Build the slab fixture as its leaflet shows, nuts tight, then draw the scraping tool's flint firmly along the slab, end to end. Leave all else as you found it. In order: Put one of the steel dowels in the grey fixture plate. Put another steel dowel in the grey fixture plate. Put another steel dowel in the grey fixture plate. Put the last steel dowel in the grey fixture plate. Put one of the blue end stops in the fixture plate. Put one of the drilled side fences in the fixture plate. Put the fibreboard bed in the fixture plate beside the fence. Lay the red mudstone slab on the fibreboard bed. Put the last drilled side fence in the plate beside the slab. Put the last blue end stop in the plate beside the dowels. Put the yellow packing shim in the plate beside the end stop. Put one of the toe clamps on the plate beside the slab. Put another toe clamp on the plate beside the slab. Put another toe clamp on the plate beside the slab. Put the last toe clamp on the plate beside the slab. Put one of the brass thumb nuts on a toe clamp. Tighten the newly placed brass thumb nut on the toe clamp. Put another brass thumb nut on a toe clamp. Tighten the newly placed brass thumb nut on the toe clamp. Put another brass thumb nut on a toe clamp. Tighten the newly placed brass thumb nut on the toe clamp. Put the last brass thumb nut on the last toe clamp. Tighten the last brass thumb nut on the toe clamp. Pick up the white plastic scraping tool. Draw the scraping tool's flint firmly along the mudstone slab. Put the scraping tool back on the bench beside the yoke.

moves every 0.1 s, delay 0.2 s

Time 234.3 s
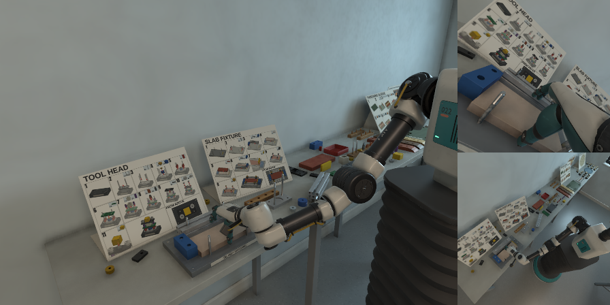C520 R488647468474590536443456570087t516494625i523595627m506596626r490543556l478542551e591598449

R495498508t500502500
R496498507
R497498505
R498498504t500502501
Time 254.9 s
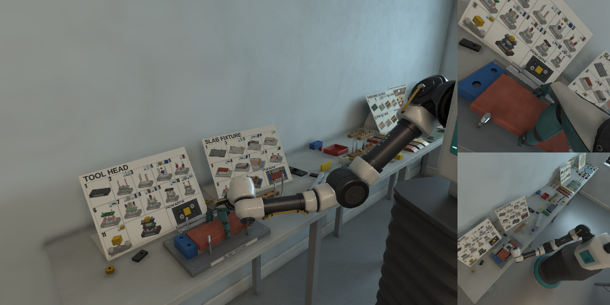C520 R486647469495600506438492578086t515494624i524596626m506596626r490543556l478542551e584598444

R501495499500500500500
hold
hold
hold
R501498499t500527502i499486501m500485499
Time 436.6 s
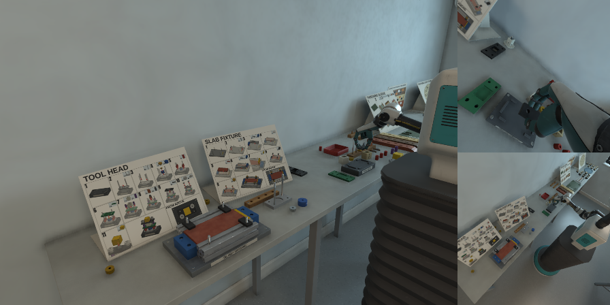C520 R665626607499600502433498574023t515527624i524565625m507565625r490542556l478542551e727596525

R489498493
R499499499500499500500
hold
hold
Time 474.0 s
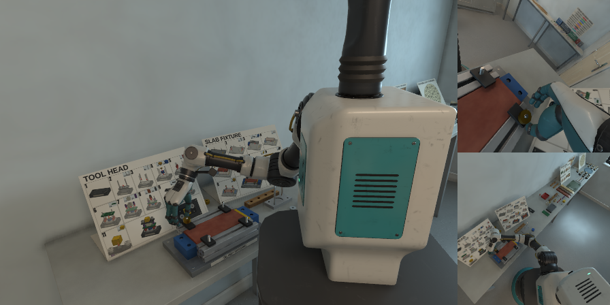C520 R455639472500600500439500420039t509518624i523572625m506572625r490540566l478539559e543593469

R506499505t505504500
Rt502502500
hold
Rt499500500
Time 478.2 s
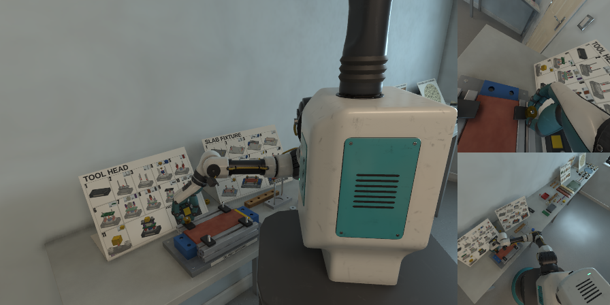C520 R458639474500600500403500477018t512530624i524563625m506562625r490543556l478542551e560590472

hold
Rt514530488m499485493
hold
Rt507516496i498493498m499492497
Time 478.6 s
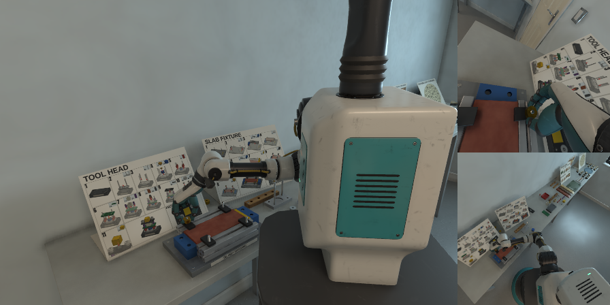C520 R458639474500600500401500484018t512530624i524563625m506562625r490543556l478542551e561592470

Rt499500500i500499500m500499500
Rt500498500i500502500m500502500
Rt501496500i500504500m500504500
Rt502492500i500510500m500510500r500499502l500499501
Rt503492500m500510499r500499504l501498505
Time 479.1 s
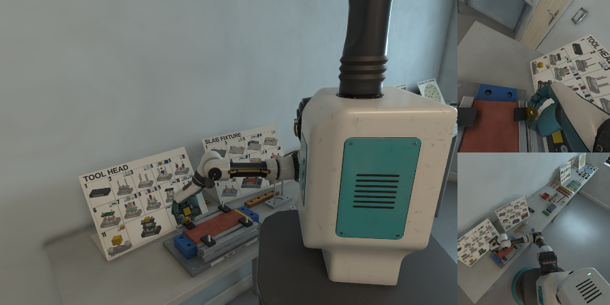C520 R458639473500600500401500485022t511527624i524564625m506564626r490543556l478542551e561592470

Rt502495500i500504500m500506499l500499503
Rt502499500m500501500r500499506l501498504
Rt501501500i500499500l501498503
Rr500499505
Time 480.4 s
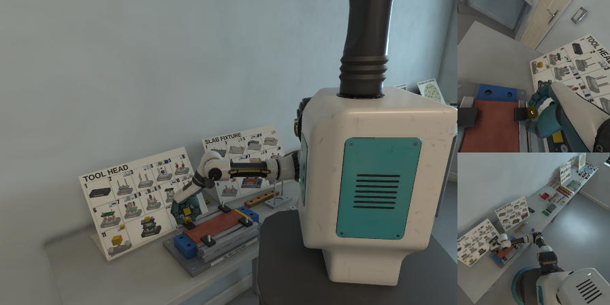C520 R458639473500600500401500485027t515525624i524567625m506567626r490540566l478539559e561592470

Rt501505499i499497499m500496498
Rt502519494i498491497m499490495r500500498l501501498
R500499499500501500500t504532487i497485494m499484492r500500497
R500499499500507500500t504536484i497483493m499482491l501501497
R499498499501514500500i497481493m499481491r500500497
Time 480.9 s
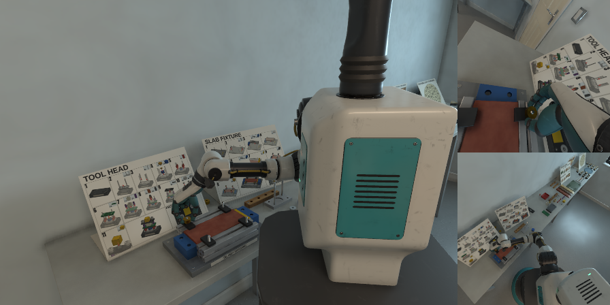C520 R458639474500600500401500485020t515528624i524563625m506563626r490540566l478539559e561592470

R499498499501519500500r500500497l500500498
R499498500501519500500t508535485m500481491l500500498
R500498501500515500500r500500497l500500498
R500499500500497500500
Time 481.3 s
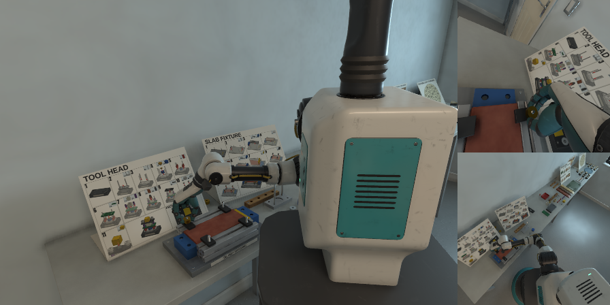C520 R458639473500600500400500500017t510530624i523562625m504563625r490540562l479540556e562595467

Rt512536484i497484494r500501497l500501498
hold
R500499499
Ri497483493r500501498l500501498
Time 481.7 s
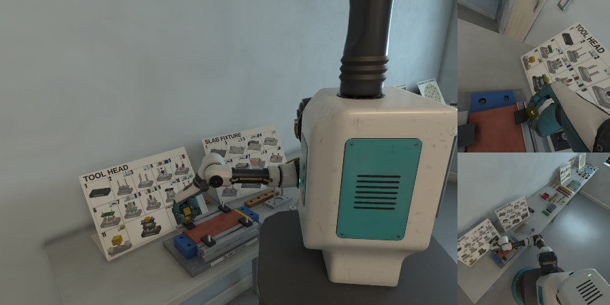C520 R458639473500600500400500504018t511529624i524562625m506563626r490541559l479540553e562596466

hold
R499499499500505499500
R499499500500510499500t510536483r499501499
R500499500501513499500
R500499500501513500500
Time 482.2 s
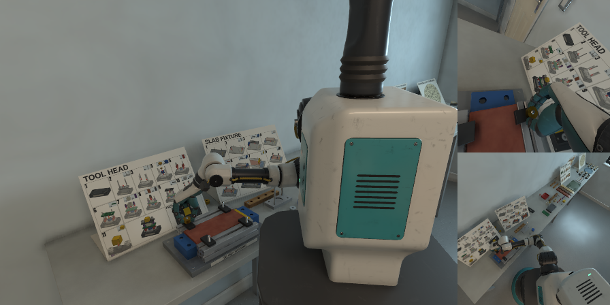C520 R458639473500600500400500506018t512529624i523562625m506563626r490542556l478542551e562596466

R500499501501513500500
R500499501500513500500
R500499501500514499500t508535484m499479490
R500499501501513499500
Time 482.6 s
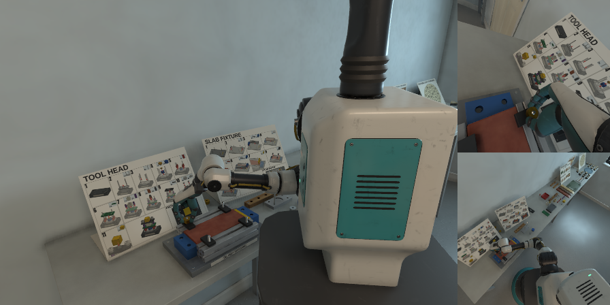C520 R458639473500600500402500522017t514530624i523561625m506564626r490543556l478542551e561601461

hold
R501499501501504500500
hold
hold
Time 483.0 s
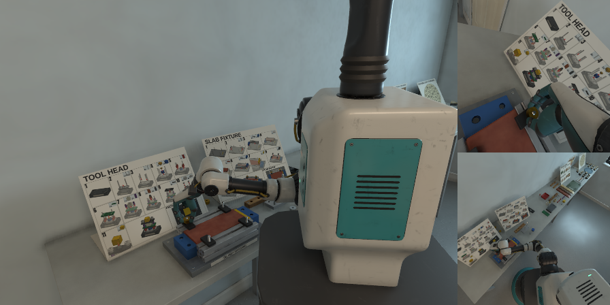C520 R457639473501600500407501536017t512530624i523560624m506564626r490543556l478542551e559605455

Rt511535484i498486495m499478489
R501499502500504499500
R501499501500508499500
R501499500500510500500
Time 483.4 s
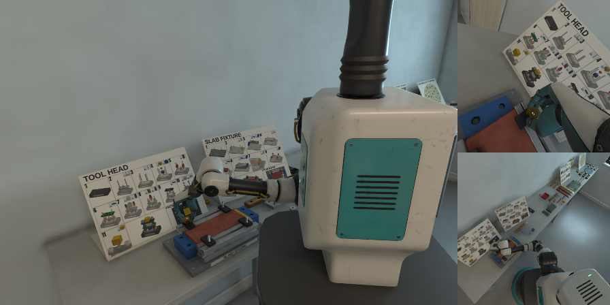C520 R457639473500600500407500537017t513530624i524560625m509564626r490543556l478542551e559605455

R501499500501510500500m494477488
R501499500501507499500
R501499500500504499500t513535483i496486494m494476488
hold
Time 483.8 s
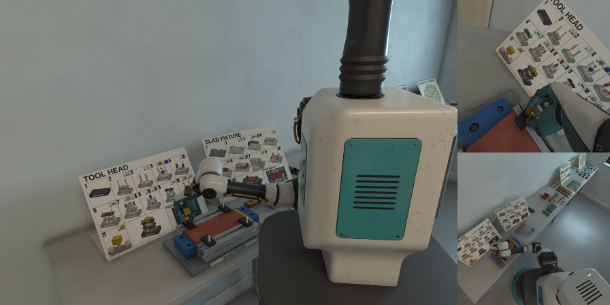C520 R457639473500600500412500548017t512530624i525560625m512565626r490543556l478542551e558607452

hold
Ri497484493m505485493
R500498501501502500500
R500498501501505500500
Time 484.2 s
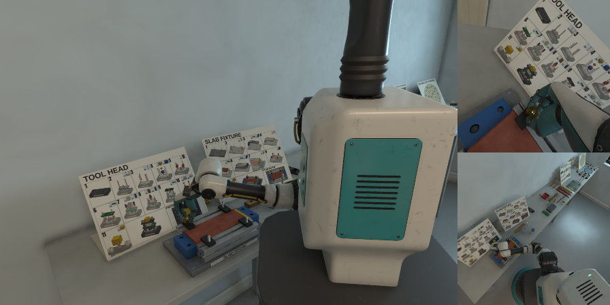C520 R458639473500600499413501549014t514531623i524561625m499560624r490543556l478542551e557608451

R499499499500508500500t509534484i494482493m501483491
R498499499500509500500
R498499499500508499500
R499499499
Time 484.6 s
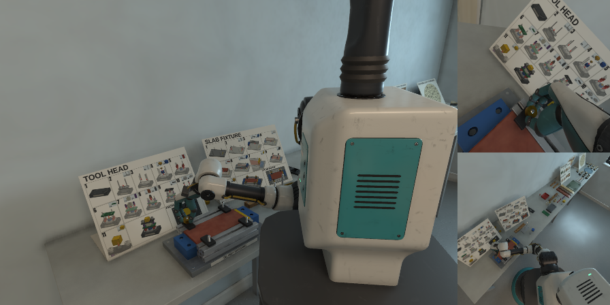C520 R458639473500600500416500555016t515531623i526562625m505562625r490543556l478542551e556609449

hold
R500499500500501500500
hold
hold
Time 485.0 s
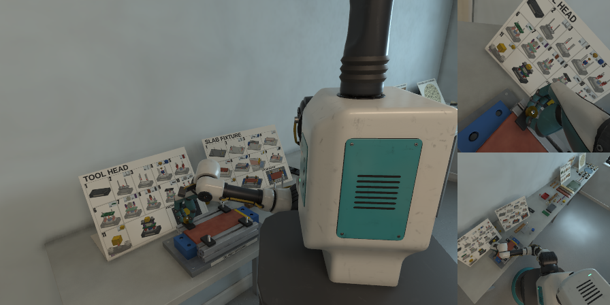C520 R458639473501600500419501559016t514531623i525562625m504562625r490543556l478542551e555610447

Rt509526490i497486495m501486494
Rt503509497i499495498m501495498
Rt500499500i500501500m500501500
Rt500497500i499504500m500503500
Rt501496500i500505500m499505500
Rt502491500i500510500m501511500r500500503l500499504
Ri498509500m502508500r500499504l500499503
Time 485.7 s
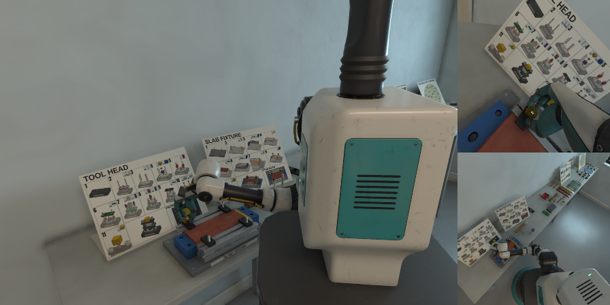C520 R458639473501600500419501559021t513528624i526564625m504564625r490543556l478542551e555610447

Rt501495501i498505500m502504500r500498507l501498506
Rt500499501i498500500r500499504l501500503
Rr500501504l500500503
Rt500501500i500499500r500500502l500500502
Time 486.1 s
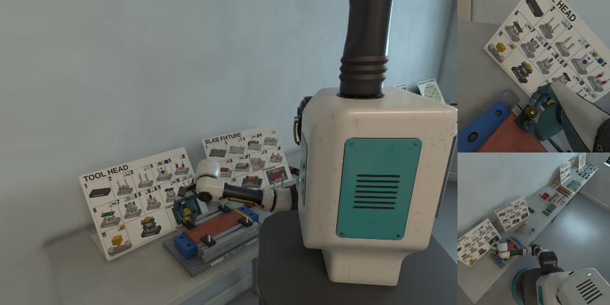C520 R458640473501600500419501559038t515520624i524574625m506573625r490541561l478540556e554610446

Rm501500500r500500502
hold
Rr500500501l501500501
R502490496m500501500r500499501
R507474492501500500500
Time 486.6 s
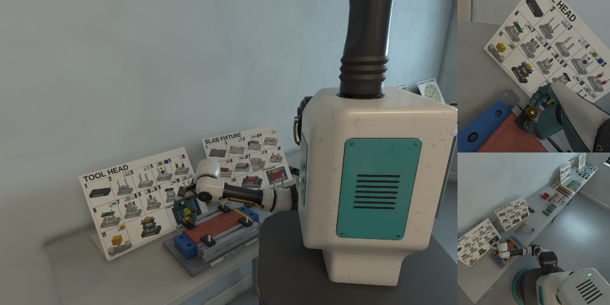C520 R458639473501600500419501559036t515521624i524572625m507572625r490541565l478540558e554610446

R517466483502501501500r500499501l500499501
R530472471503501502500
R540482462503501502500
R542488460503501501500
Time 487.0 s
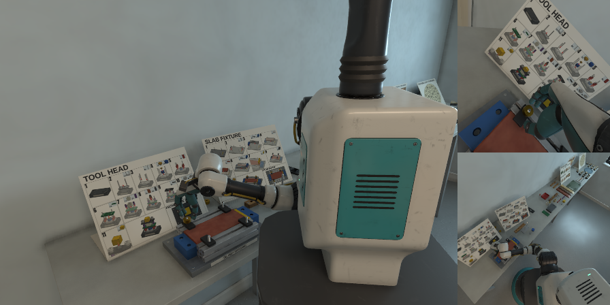C520 R461632471500600501420499560037t515521624i524572625m506573625r490540566l479539559e557609448

R532491469502501501500
R516496484
R503499495
hold
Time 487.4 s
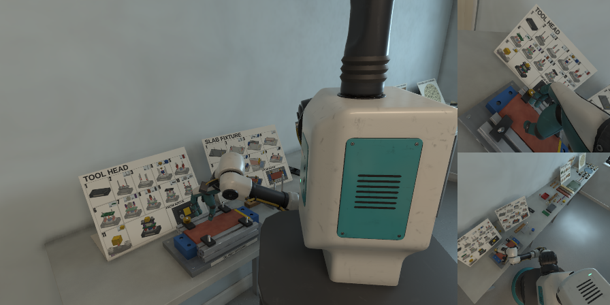C520 R477626458497600505421494561037t515521624i524572625m506573625r490540566l478539560e570612437

hold
R499499499
hold
B499499501
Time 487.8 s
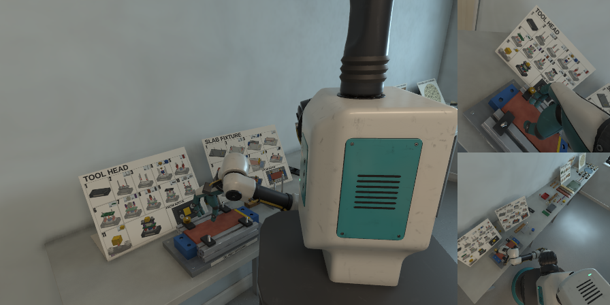C520 R478626457497600505421495561037t515521624i524572625m506573625r490540566l478539560e571612436

B497497502
B493493505
B489488508
B486483510
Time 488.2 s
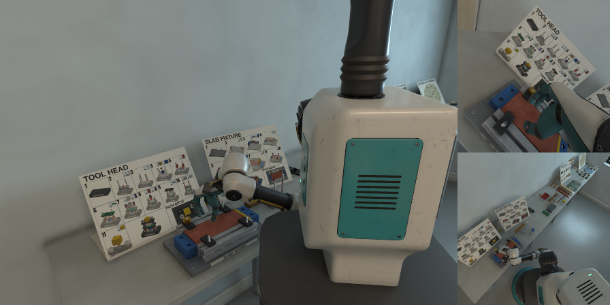C520 R478626457497600505421495561037t515521624i524572625m506573625r490540566l478539560e572612437

B483480512
B479477515
B476474517
B475471519
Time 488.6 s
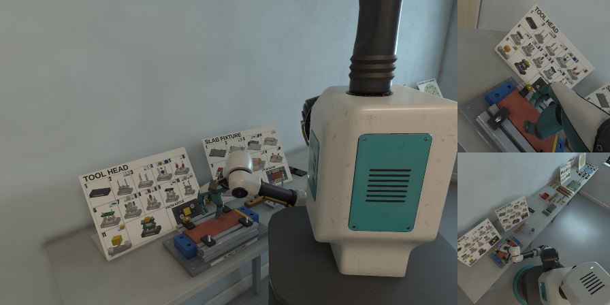C520 R482626462497600505419495558037t515521624i524572625m506573625r490540566l478539560e578612446

B473468520
B471467521
B470466522
B469465523
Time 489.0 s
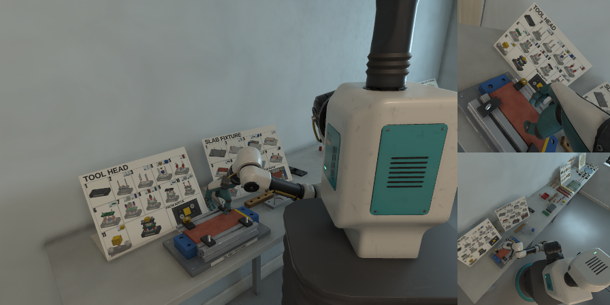C520 R488626468497600505416495554037t515521624i524572625m506573625r490540566l478539560e583612455

B469465523
B470465522
B470466522
B471467521
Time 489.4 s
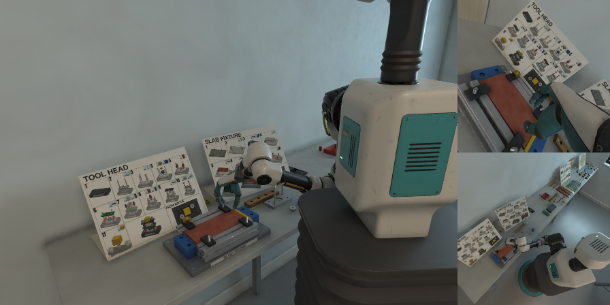C520 R496626477496600504413495548037t515521624i524572625m506573625r490540566l478539560e592612470

B473470520
B475472518
B478475516
B480477514
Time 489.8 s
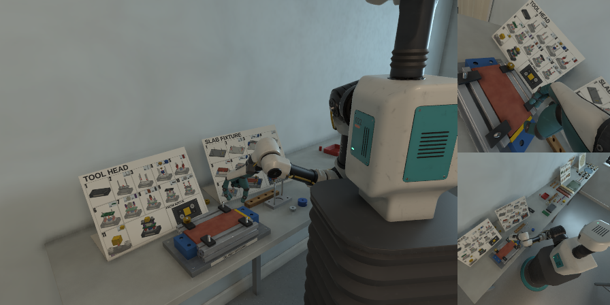C520 R503626486496600504410495543037t515521624i524572625m506573625r490540566l478539560e599612484

B483481512
B487485510
B491489507
B494493505
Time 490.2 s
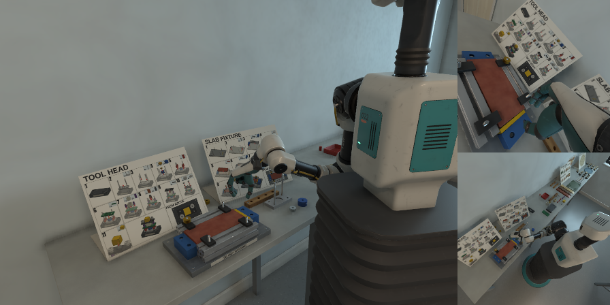C520 R508626493496600504408495539037t515521624i524572625m506573625r490540566l478539560e603613496

hold
hold
R497498499
R487494511501503501500
